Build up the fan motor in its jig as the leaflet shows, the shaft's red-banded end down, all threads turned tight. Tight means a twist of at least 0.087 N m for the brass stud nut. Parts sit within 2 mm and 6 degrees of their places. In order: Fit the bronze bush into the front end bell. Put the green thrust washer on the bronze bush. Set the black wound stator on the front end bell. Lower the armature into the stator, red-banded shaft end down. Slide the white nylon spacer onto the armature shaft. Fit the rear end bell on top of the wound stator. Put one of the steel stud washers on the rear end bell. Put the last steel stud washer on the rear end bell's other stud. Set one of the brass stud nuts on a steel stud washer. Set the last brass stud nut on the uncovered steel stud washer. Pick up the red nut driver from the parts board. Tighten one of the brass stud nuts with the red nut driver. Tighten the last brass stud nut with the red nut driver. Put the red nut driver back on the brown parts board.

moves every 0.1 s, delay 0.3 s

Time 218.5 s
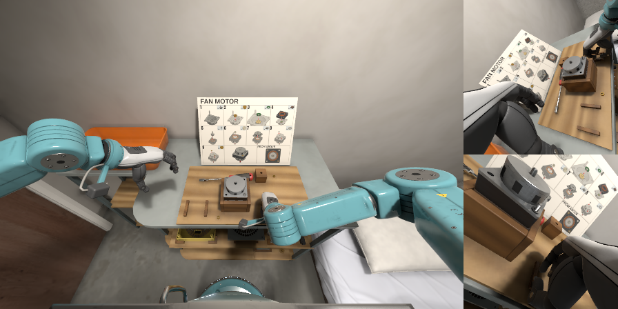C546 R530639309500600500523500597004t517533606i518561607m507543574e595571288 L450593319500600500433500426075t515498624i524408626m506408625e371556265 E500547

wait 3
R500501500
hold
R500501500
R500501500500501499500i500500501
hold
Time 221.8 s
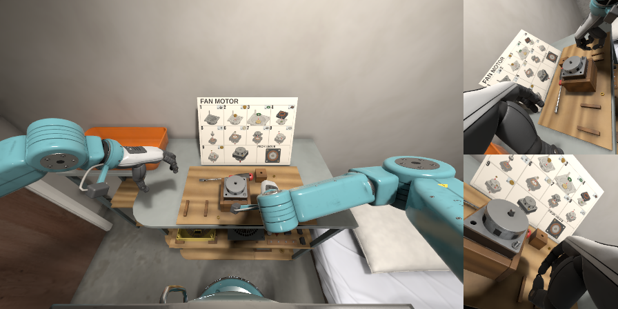C546 R527621311499600500535500594001t518535606i518557608m507544565e592567293 L450593319500600500433500426075t515498624i524408626m506408625e371556265 E500547

R457482529500515499500e444465515
R457488529500513500500e448476507
R465501523500510501500t500503499
R475514517500507501500i500497499m500500499
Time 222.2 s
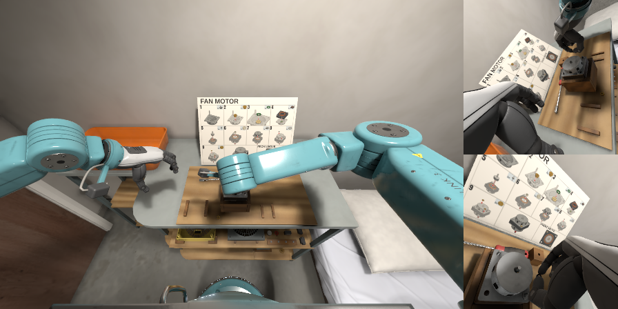C546 R511609322500600500555500584001t518535606i518557608m507544567e572554304 L450593319500600500433500426075t515498624i524408626m506408625e371556265 E500547

R487518509m500500498
R496515503501502500500t501504499
R500509501t501503499
Rt500502499i500498499
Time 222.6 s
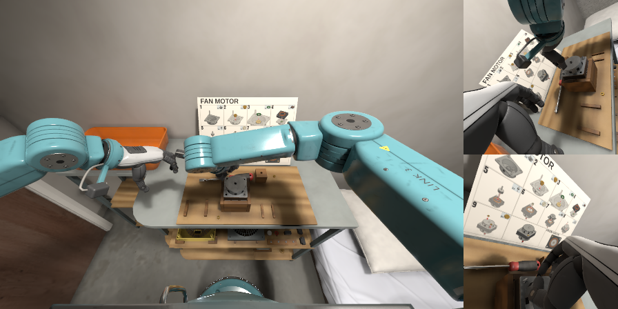C546 R498610332500600499566501575001t517535606i518557608m507544567e554550305 L450593319500600500433500426075t515498624i524408626m506408625e371556265 E500547

Rm500500501
Rm500500502
hold
R501501500
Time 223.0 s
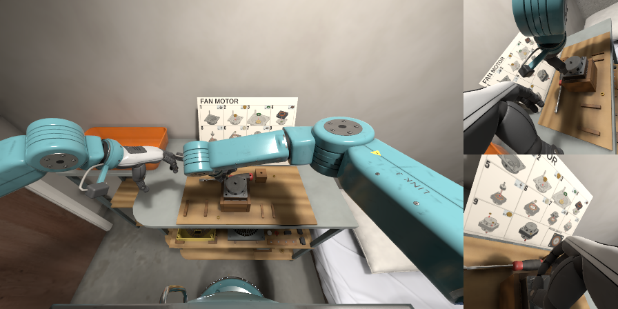C546 R498613332500600500567500574000t518535606i518557608m507544566e552552305 L450593319500600500433500426075t515498624i524408626m506408625e371556265 E500547

R501502501
R501504501
R500505501
R500505500
R500503500
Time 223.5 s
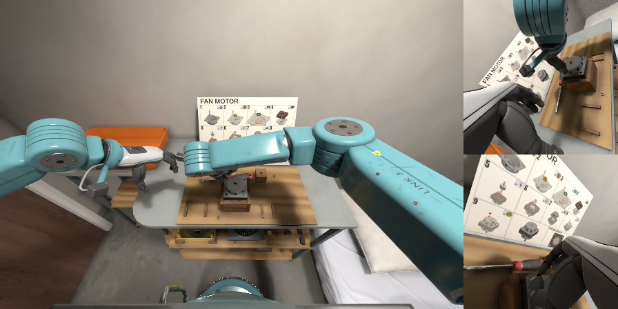C546 R498614332500600500567500574000t517535606i518557608m507544567e552552305 L450593319500600500433500426075t515498624i524408626m506408625e371556265 E500547

R500502500
R500502500
R500502500
R500502500
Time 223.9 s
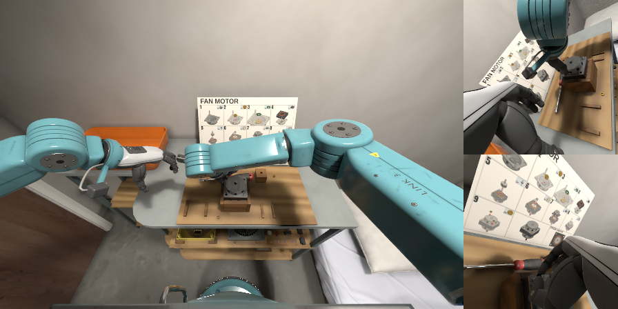C546 R498616332500600500567500574000t517535606i518557608m507544567e552553305 L450593319500600500433500426075t515498624i524408626m506408625e371556265 E500547

R500503500
R500503500
R500503500
R500504500
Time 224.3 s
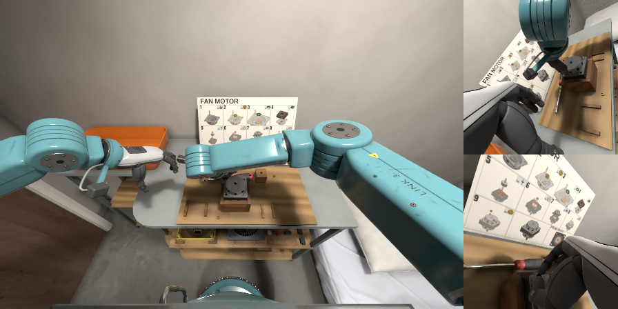C546 R498616332500600500567500574000t517535606i518557608m507544567e552554305 L450593319500600500433500426075t515498624i524408626m506408625e371556265 E500547

hold
hold
hold
Rt500501499i500499499
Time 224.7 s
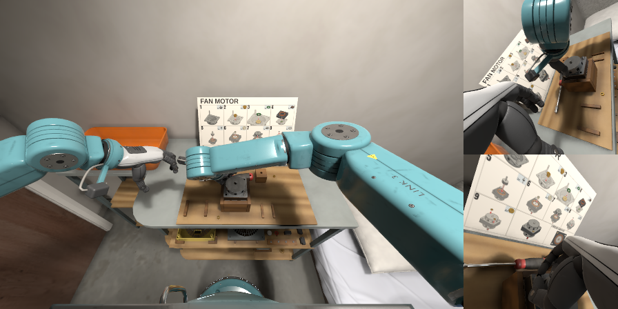C546 R498618332500600500567500574000t517535606i518557608m507544567e552555304 L450593319500600500433500426075t515498624i524408626m506408625e371556265 E500547

Rt500501500i500499500
Rt500499500i500501500
Rt500498500i500502500
Rt500497500i500503500
Rt500498500i499503500m500500502
Rm500499505
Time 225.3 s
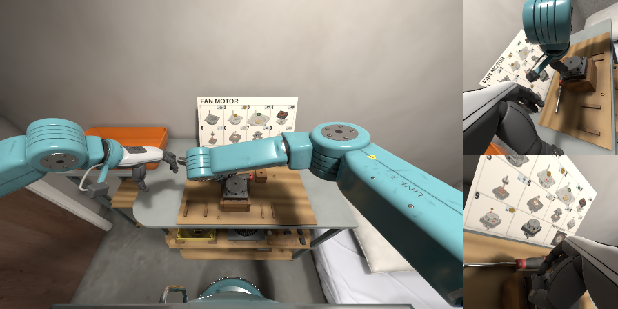C546 R498618332500600500567500574001t517535606i518557608m507544567e552555304 L450593319500600500433500426075t515498624i524408626m506408625e371556265 E500547

Ri500501500m500499505
R500498500
R500494500m499500502
R500487500
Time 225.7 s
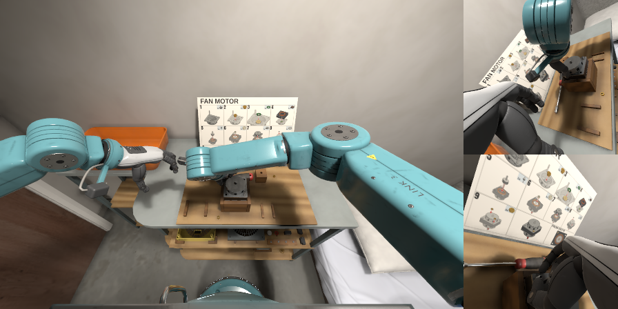C546 R498618332500600500567500574005t517533606i518561608m507544570e552555304 L450593319500600500433500426075t515498624i524408626m506408625e371556265 E500547

R500478500m500501501
R500472500e502480503
R500471500e501472503
R500477500m500500501e501476502
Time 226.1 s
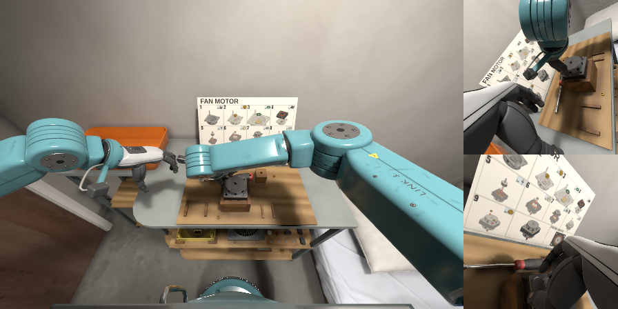C546 R498615332500600500567500574004t517533606i518561608m506543573e552553305 L450593319500600500433500426075t515498624i524408626m506408625e371556265 E500547

R500489499e501488501
hold
hold
hold
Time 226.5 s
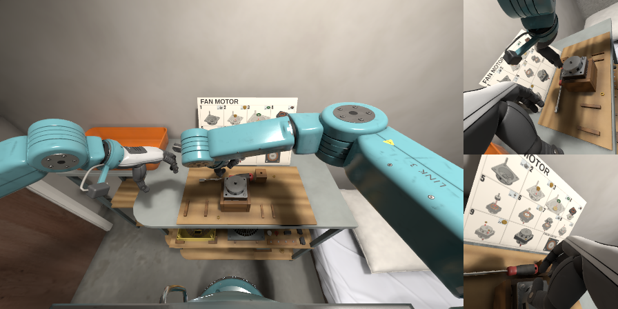C546 R498605333500600501567500574005t517533606i518561608m507544574e553545306 L450594319500600500433500426075t515498624i524408626m506408625e371556265 E500547

R507501503500497500500t500498500i499502499
R516503507500494500500
R529510512500488500500
R538518516500482500500i500501500
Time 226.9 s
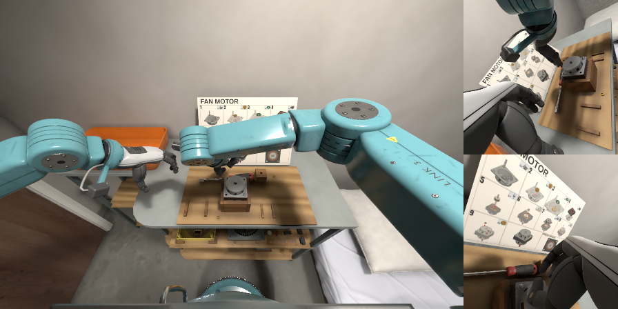C546 R498604332500600500566500575005t517533606i518561608m506544574e553544306 L450594319500600500433500426075t515498624i524408626m506408625e371556265 E500547

R544523518500476500500e558499495
R546524518500472500500e562498490
R547524518500470500500e563499484
R547524518500469500500e559501479
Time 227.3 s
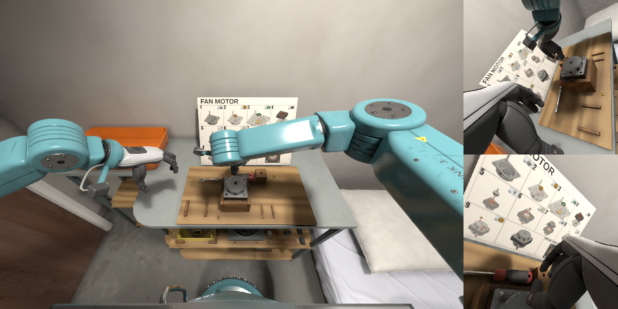C546 R511609337500600500550500587008t517531606i518563607m506544574e566544306 L450594319500600500433500426075t515498624i524408626m506408625e371556265 E500547

R547524519500470501500e554501475
R546525518500472501500e544502476
R541524516500477500500
R533523513500483500500
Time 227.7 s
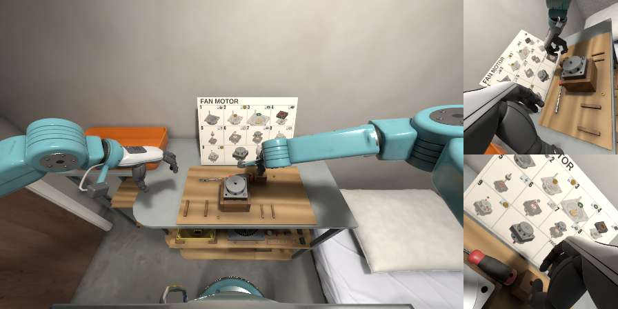C546 R531619344500600500508500600008t517531606i518563607m506544574e591544299 L450593319500600500433500426075t515498624i524408626m506408625e371556265 E500547

R519521508500490500500
R508517504500495500500
R502510501
hold
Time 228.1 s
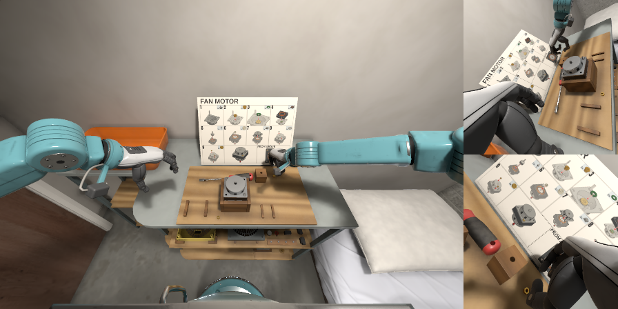C546 R548629350500600500478500598008t517531606i518563607m506544574e605545290 L450593319500600500433500426075t515498624i524408626m506408625e371556265 E500547

hold
hold
R500508500
R501516500
R501518499
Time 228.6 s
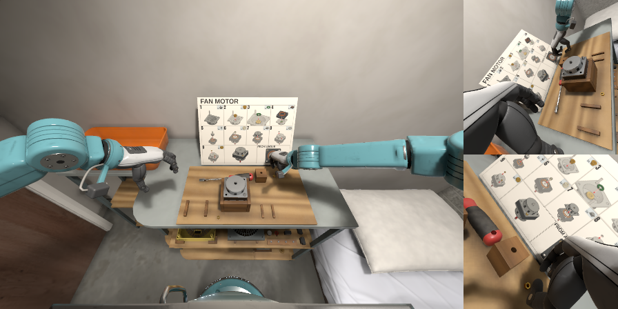C546 R549633350500600500475500597008t517531606i518563607m506544574e605547290 L450593319500600500433500426075t515498624i524408626m506408625e371556265 E500547

R501515500
R500512500
R500508500
R500504500e498501501
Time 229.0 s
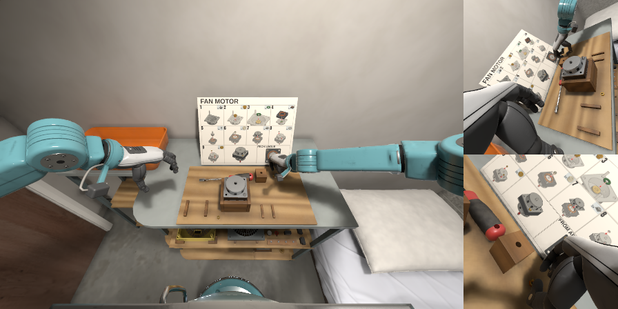C546 R549638350500600500475500597008t517531606i518563607m506544574e605551290 L450593319500600500433500426075t515498624i524408626m506408625e371556265 E500547

R500502500e499499501
Re500500500
R500501500
hold
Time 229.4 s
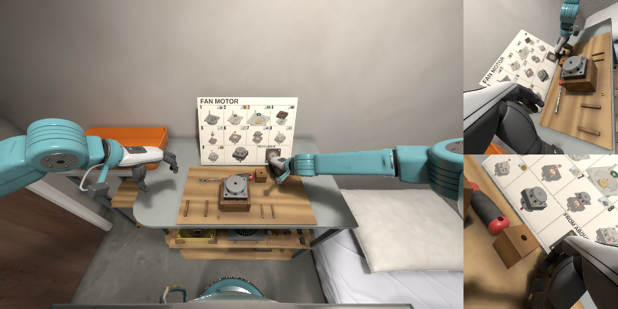C546 R549642350500600500475500597008t517531606i518563607m506544574e604553290 L450593319500600500433500426075t515498624i524408626m506408625e371556265 E500547

hold
Rt500502500i500498500
Rt500505500i500496500
Ri500496500
Ri500495500
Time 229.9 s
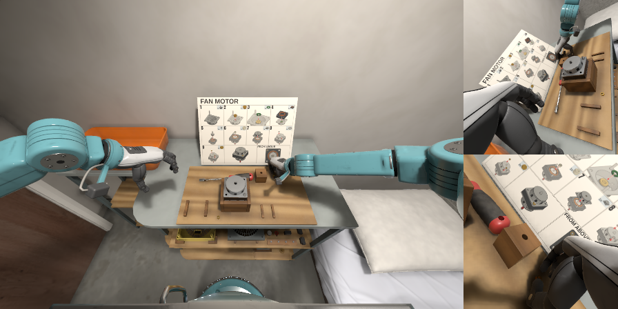C546 R549642350500600500475500597008t517531606i518563607m506544574e604553290 L450593319500600500433500426075t515498624i524408626m506408625e371556265 E500547

Ri500495500
Rt500501500i500495500
Rt500502500i500498500
Rt500499499i500499499m500500499
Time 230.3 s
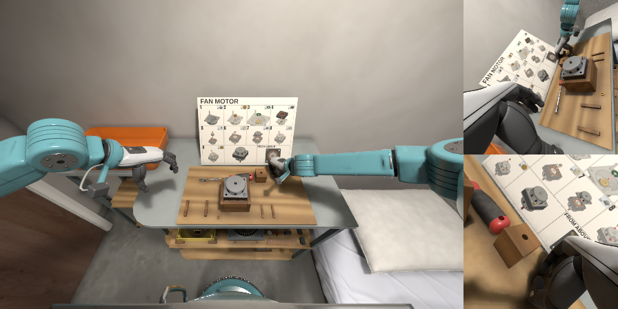C546 R549642350500600500475500597000t517536606i518558608m506544574e604553290 L450593319500600500433500426075t515498624i524408626m506408625e371556265 E500547

Rt501501498i501497498m500500497
hold
Rt501503499i501497499m500500497
Ri500497499m500500497
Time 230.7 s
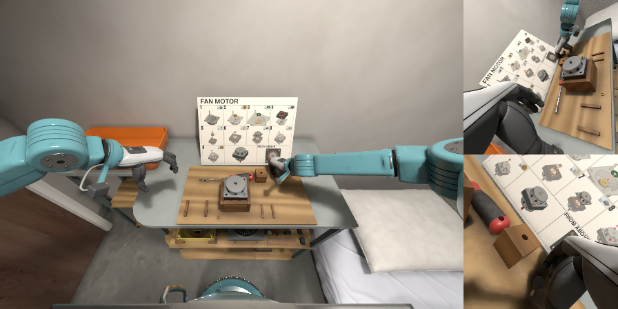C546 R549642350500600500475500597000t517535606i519556608m506544574e604553290 L450593319500600500433500426075t515498624i524408626m506408625e371556265 E500547

Rt500504499m500500497
Rm500500497
Rm500500497
R500499500
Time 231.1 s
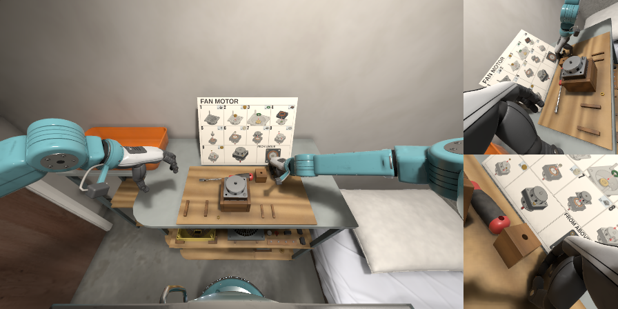C546 R549642350500600500475500597000t518535606i519556608m507544570e604553290 L450593319500600500433500426075t515498624i524408626m506408625e371556265 E500547

R500497500i501496498m500500497
R500492500500501501500
R498483499500503501500
R496474499500506500500e502486501
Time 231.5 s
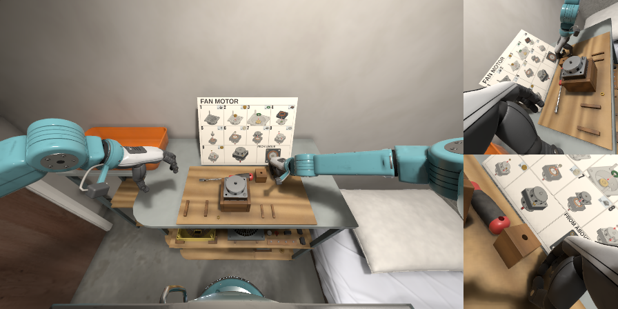C546 R549642350500600500475500597000t518535606i519556608m507544567e604553290 L450593319500600500433500426075t515498624i524408626m506408625e371556265 E500547

R488465496500511500500e498483504
R479460492500516500500e492483508
R469464488500520500500e481488514
R461471486500522499500e468494520
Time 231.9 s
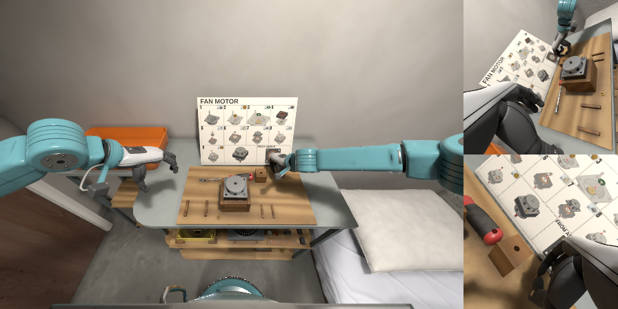C546 R548634350500600500482500598000t518535606i519556608m507544565e605550290 L450593319500600500433500426075t515498624i524408626m506408625e371556265 E500547

R457477484500524499500e457498523
R455481482499525500500e451501522
R454483482499525500500e447503519
R454484482500524500500e441502516
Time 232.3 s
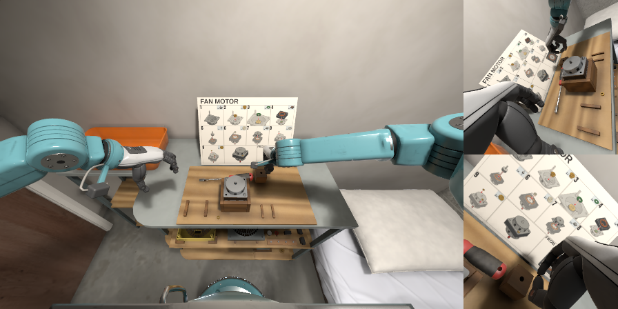C546 R534619345500600500511500599000t518535606i519556608m507544565e598545295 L450593319500600500433500426075t515498624i524408626m506408625e371556265 E500547

R454484482500522499500
R455487483500520499500
R461495485500516500500
R469504488500511500500
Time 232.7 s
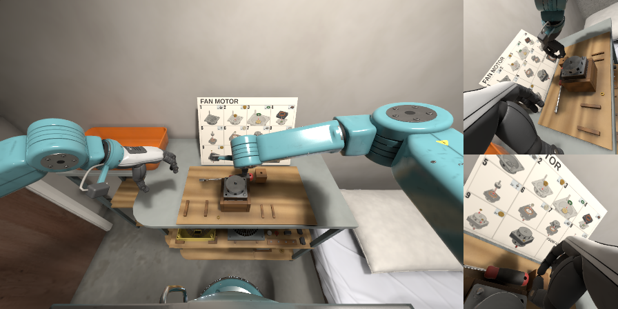C546 R514612338499600500545500589000t518535606i519556608m507544565e576545304 L450593319500600500433500426075t515498624i524408626m506408625e371556265 E500547

R482510493500506500500
R493511498
R499507500500501500500
hold
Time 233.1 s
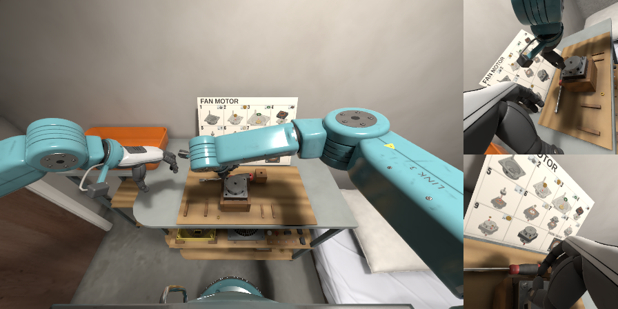C546 R499611333500600500563500578000t518535606i519556608m507544565e556548306 L450593319500600500433500426075t515498624i524408626m506408625e371556265 E500547

hold
R501501500
hold
R501503500
R501504500
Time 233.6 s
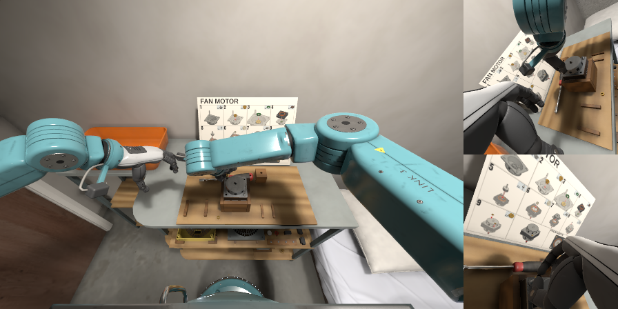C546 R498613333500600500564500577000t518535606i519556608m507544565e553550305 L450593319500600500433500426075t515498624i524408626m506408625e371556265 E500547

R500505500
R500504500
R500503500
R500502500
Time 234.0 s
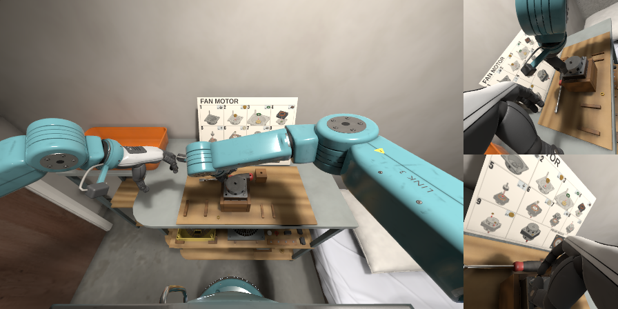C546 R498614333500600500564500577000t518535606i519556608m507544565e553551305 L450593319500600500433500426075t515498624i524408626m506408625e371556265 E500547

R500502500
R500502500
R500502500
R500502500
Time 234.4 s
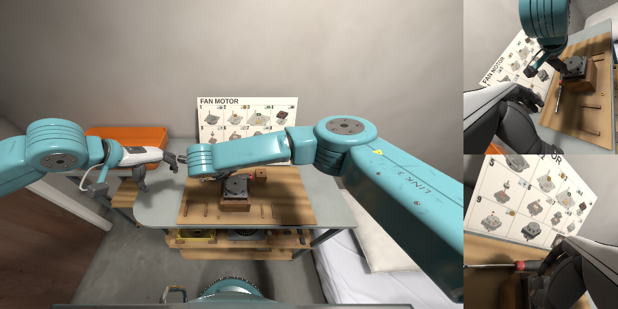C546 R498616333500600500564500577000t518535606i519556608m507544565e553552305 L450593319500600500433500426075t515498624i524408626m506408625e371556265 E500547

R500503500
hold
R500502500
hold
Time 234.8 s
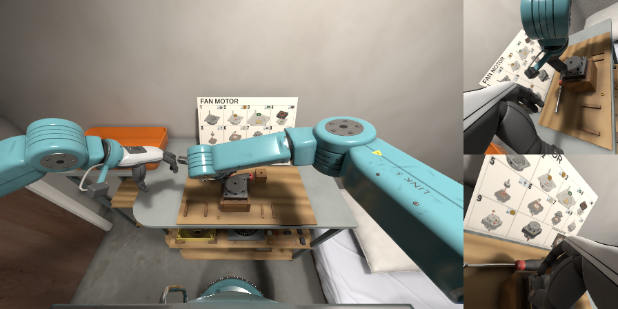C546 R498616333500600500564500577000t518535606i519556608m507544565e553552305 L450593319500600500433500426075t515498624i524408626m506408625e371556265 E500547

R500501500
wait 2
Rt500502499i500498499
Rt500499500i500499500
Ri500501500
Rt500498500i500502500
R500501500t500497501i500503500
Rt500497500i499504500m500500501
Rt500499500i499504500m500500505
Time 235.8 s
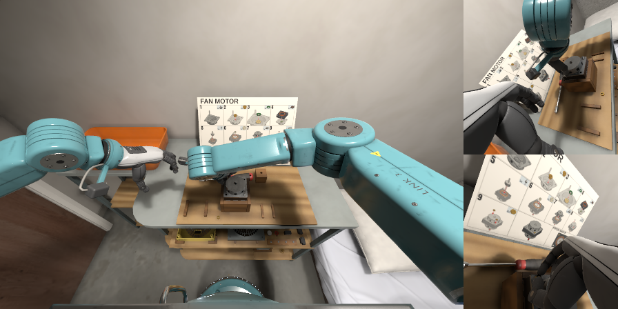C546 R498617333500600500564500577001t517534606i519556608m507544565e553553305 L450593319500600500433500426075t515498624i524408626m506408625e371556265 E500547

Rt500501500m500500506
R500498500t500501500m500500506
R500494500m500500502e500493501
R500487500m500500502
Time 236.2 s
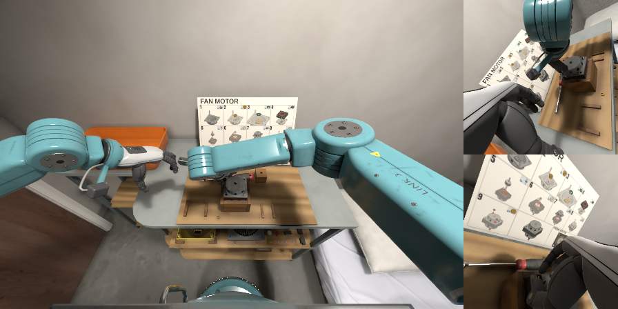C546 R498618333500600500564500577005t517532607i518560608m507544568e553553305 L450593319500600500433500426075t515498624i524408626m506408625e371556265 E500547

R500479500m500500502
R500474500
R500471500m500500502e502480502
R500478499e501481502
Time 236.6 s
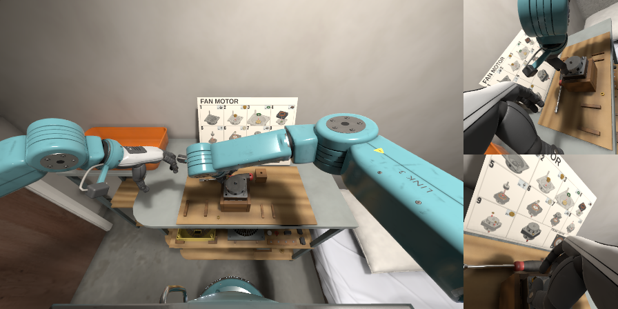C546 R498614333500600500564500577005t517532607i518561608m507543572e553551305 L450593319500600500433500426075t515498624i524408626m506408625e371556265 E500547

R500489500e500489501
hold
hold
hold
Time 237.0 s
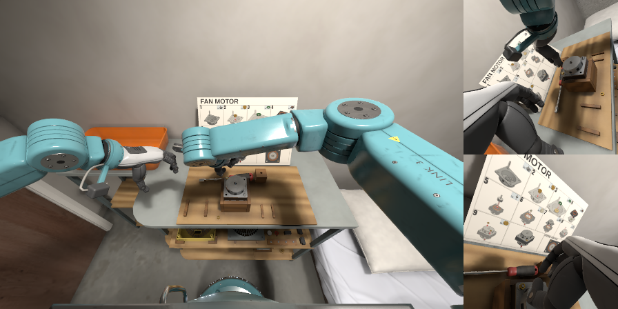C546 R498604333500600500564500577005t517532607i518561608m507543574e554543306 L450593319500600500433500426075t515498624i524408626m506408625e371556265 E500547

Li499500500m500501500
Lt500503500i497496500m499514497
Lt500508500i494491500m499532483
Lt500512499i493488499m500544461
Lt500511499i494491498m501532456
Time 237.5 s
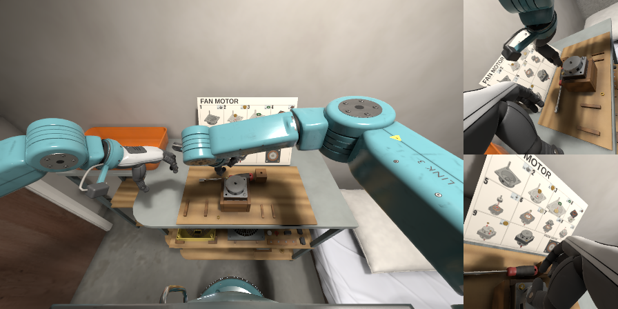C546 R498604333500600500564500577005t517532607i518561608m507543574e553543306 L450593319500600500433500426075t515498624i524408626m506409625e371556265 E500547

Lm501515469
Lm501503486
Lm500501495
hold
